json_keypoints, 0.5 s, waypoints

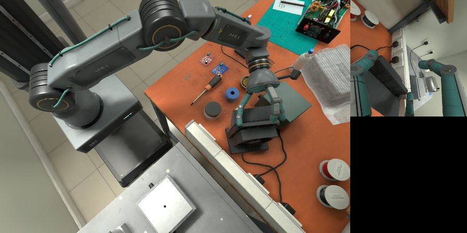R 563 431 198, 79 -56 -26, -39 -78 49, 111, tips 0 -78 145, 28 16 144, -68 43 145. Camera 536 122 729, -30 19 -94, 66 75 -6
{"arm": {"points": [468.1, 497.6, 229.2, 588.3, 481.7, 166.0, 537.0, 379.5, 230.2], "thumb": [0.0, -77.6, 144.7], "index": [27.7, 16.2, 144.0], "middle": [-68.4, 43.5, 144.8]}}

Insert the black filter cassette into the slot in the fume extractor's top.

{"arm": {"points": [474.1, 493.8, 216.0, 593.6, 494.6, 134.2, 537.0, 363.5, 211.0], "thumb": [0.0, -78.5, 146.8], "index": [66.5, 38.2, 146.9], "middle": [-70.8, 40.9, 146.8]}}
